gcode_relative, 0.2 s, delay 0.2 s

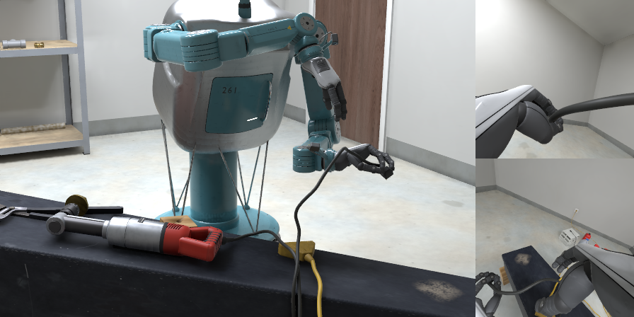R 579 72 761, -5 29 -96, 97 -22 -12, 66, tips 15 6 124, 21 87 126, 4 87 125. L 599 221 591, 92 24 -30, 10 -90 -43, 3, tips 13 -40 122, 20 -45 119, 5 -71 129. Camera 1961 -900 1101, -86 43 -27, 45 89 0

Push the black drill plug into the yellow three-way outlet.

T1 G91 G1 X4.3 Y-18.4 Z-3.7 A-1.0 B-1.3 C7.4 S66.2
T2 G91 G1 X-4.5 Y-4.9 Z-7.1 A-1.1 B3.9 C-6.7 S0.0
